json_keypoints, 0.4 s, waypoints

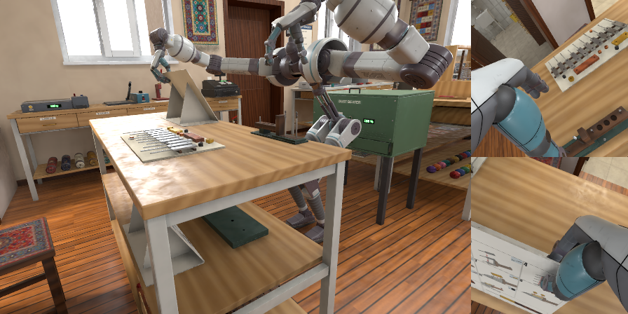R 789 -347 1048, -51 20 -83, 86 10 -50, 0, tips 22 47 153, 30 66 154, 6 66 153. L 564 505 1086, 0 0 -100, -100 0 0, 119, tips 21 14 152, 30 -130 154, 6 -130 154. Camera 1109 1272 1034, -39 -88 -29, -91 42 -4
{"right": {"points": [851.0, -370.4, 1148.3, 780.7, -347.8, 1053.2, 797.9, -345.8, 1043.1], "thumb": [21.8, 47.5, 152.8], "index": [29.8, 65.9, 154.1], "middle": [6.4, 66.4, 153.2]}, "left": {"points": [564.3, 504.8, 1206.1, 494.8, 504.7, 1086.1, 633.8, 504.6, 1086.1], "thumb": [21.4, 13.5, 151.9], "index": [29.9, -129.6, 153.6], "middle": [5.8, -130.1, 154.5]}}

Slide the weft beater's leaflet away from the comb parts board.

{"right": {"points": [857.4, -405.9, 1149.9, 787.1, -383.8, 1054.7, 804.2, -381.7, 1044.6], "thumb": [22.6, 59.7, 148.7], "index": [29.7, 56.9, 151.3], "middle": [6.1, 63.0, 152.1]}, "left": {"points": [564.9, 504.9, 1206.4, 495.4, 504.9, 1086.4, 634.4, 504.9, 1086.4]}}
